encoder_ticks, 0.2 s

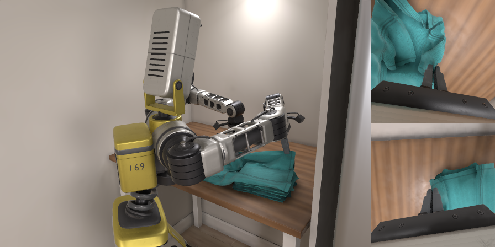R joints 97 -14 -95 48 -96 88 -75, 535 91 924, 24 -10 -97, -66 -74 -8, 2. L joints 98 58 -102 122 85 -86 21, 383 232 879, 7 8 -99, 68 72 11, 6. Torso joints 343. Base. Camera -104 -887 1424, 22 93 -31, 97 -25 -6
3147,1891,963,2599,961,3048,1190,2,3165,2706,892,3438,3020,1070,2288,6,343,0,0,2048

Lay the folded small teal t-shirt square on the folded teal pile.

3149,1901,962,2619,958,3044,1201,2,3165,2706,892,3440,3020,1069,2291,7,343,0,0,2048
